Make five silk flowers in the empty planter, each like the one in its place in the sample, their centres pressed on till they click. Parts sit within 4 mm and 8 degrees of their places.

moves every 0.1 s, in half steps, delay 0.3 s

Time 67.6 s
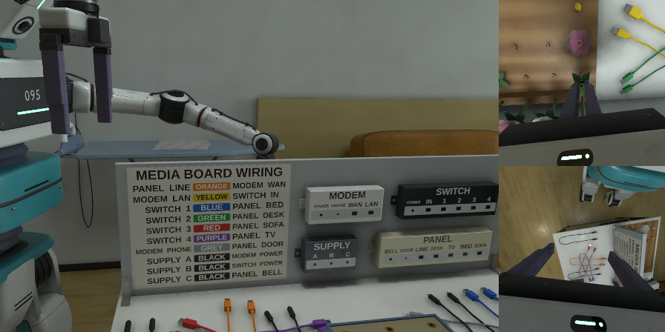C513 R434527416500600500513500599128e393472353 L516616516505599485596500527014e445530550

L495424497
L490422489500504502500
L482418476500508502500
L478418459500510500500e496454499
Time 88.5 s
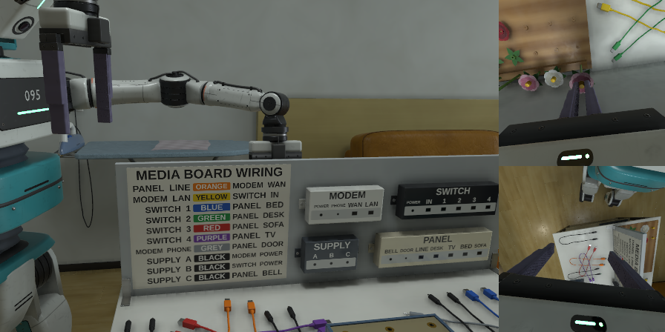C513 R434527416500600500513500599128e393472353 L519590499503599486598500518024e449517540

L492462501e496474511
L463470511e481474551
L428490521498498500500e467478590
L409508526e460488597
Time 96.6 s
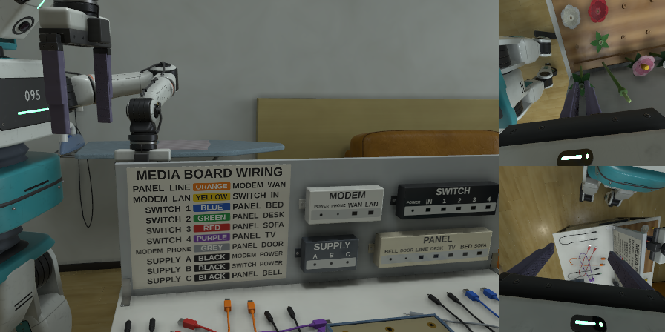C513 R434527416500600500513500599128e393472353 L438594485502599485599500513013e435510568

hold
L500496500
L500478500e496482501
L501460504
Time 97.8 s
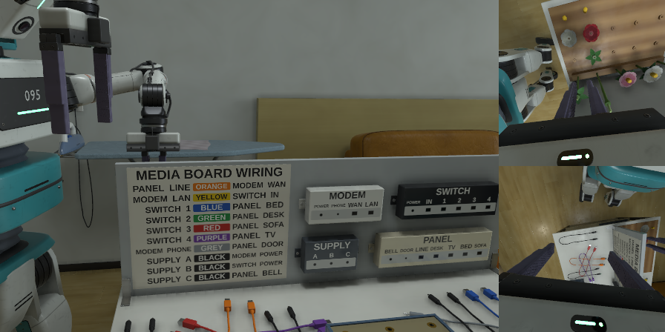C513 R434527416500600500513500599128e393472353 L442587502501599484599500512034e419511584

L525586549e489520508
L523588543500502498500e496524503
L515582530e504518497
L509572519
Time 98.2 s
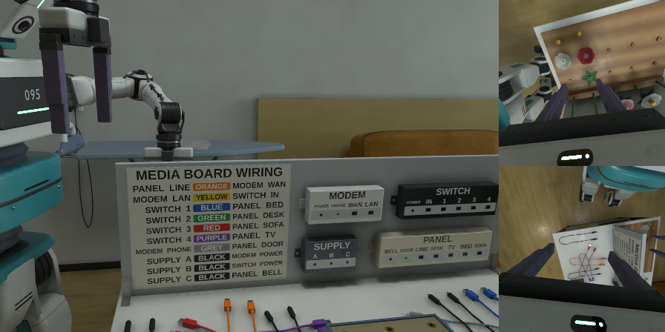C513 R434526416500600500513500599128e393471353 L447599516501599485599501510068e410517590

L505554509
L503536504
L502518500
hold
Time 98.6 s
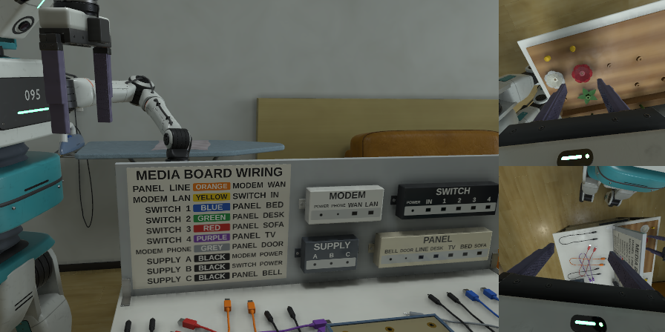C513 R434526416500600500513500599128e393471353 L451620525501599485600500509072e410521590

hold
L500500500500502500500
L500500500
hold
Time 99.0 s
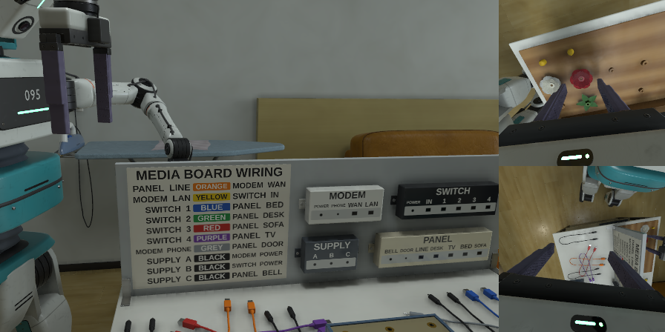C513 R434527416500600500513500599128e393471353 L452625525501599485600500509072e412523589

hold
L499500504
L499502510
L499516508
L498532502
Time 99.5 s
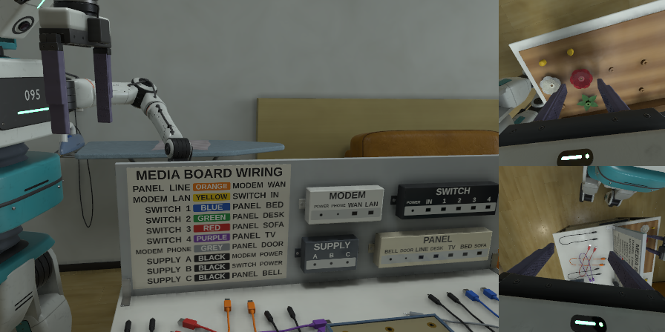C513 R434527416500600500513500599128e393471353 L452625525501599485600500508072e412523589

L500534500
L500528500
L500518500
L500506500
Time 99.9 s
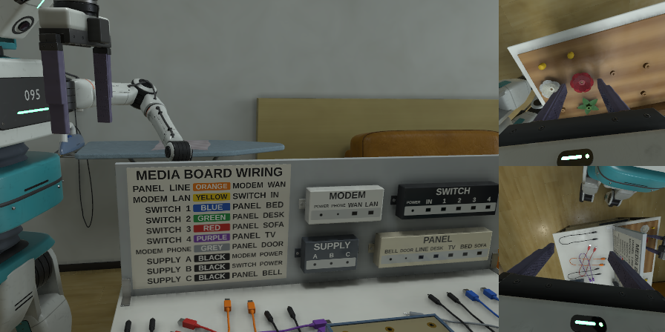C513 R434527416500600500513500599128e393471353 L451628526501599485600500508072e412524589

hold
L500498500500500500481
L500500500
hold
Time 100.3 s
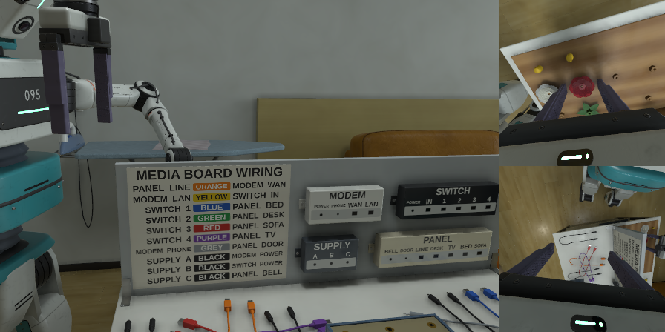C513 R434527416500600500513500599128e393471353 L451632526501599485600500508072e414525588

hold
hold
hold
hold
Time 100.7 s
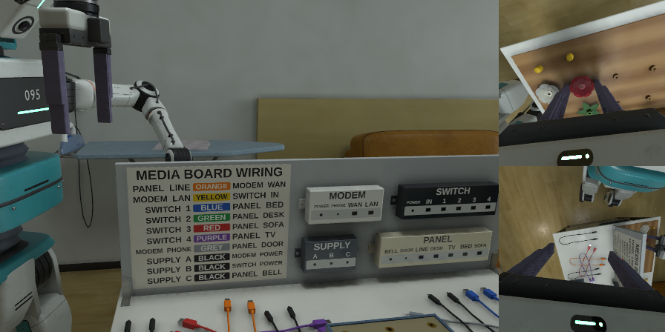C513 R434527416500600500513500599128e393471353 L451632526501599485600500508057e414525588

hold
hold
hold
L500502500
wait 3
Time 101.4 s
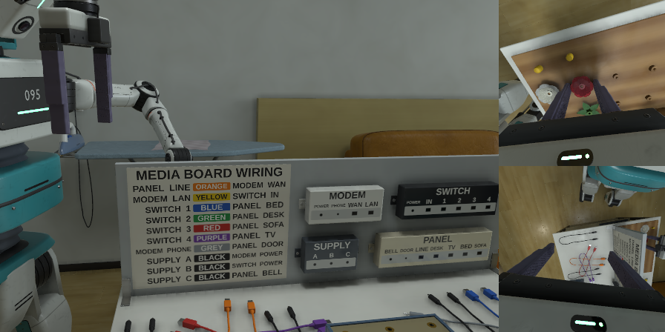C513 R434527416500600500513500599128e393471353 L451632526501599485600500508054e414525588

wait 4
L500478500
L497454496
L491432483502498500500
L485420468502496500500
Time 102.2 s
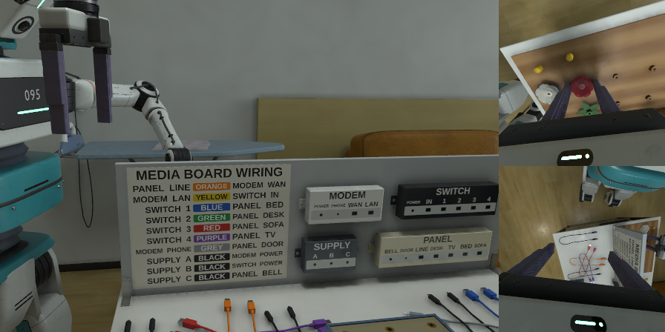C513 R434527416500600500513500599128e393471353 L451632526501599485600500508054e414525588

L479412457500496500500
L475410451500496502500
L475410451500496502500e513472492
L474410449e519466489
